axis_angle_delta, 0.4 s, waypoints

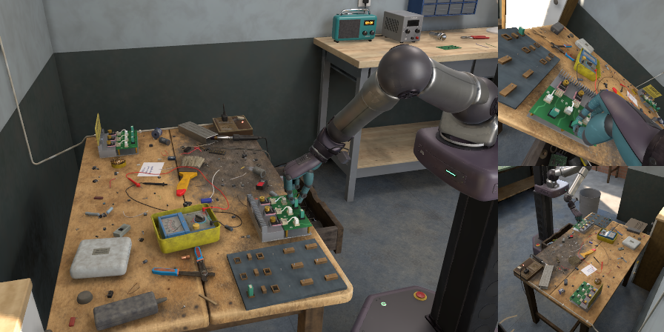R 468 -129 60, 6 0 -100, 100 -8 6, 0, tips 15 36 124, 16 55 126, 7 45 63, -10 43 56, -22 41 51. Base. Camera 860 867 714, -22 -86 -46, -97 25 -1

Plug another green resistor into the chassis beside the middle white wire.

position: 0.1 0.1 -0.5; rotation: 0.42 -0.27 0.87 0.1; gripper: 0.0; thumb: 0.2 1.0 -0.3; index: 0.2 -1.1 -0.4; middle: 0.0 -0.1 0.1; ring: 0.0 0.0 0.0; little: 0.0 0.0 0.0
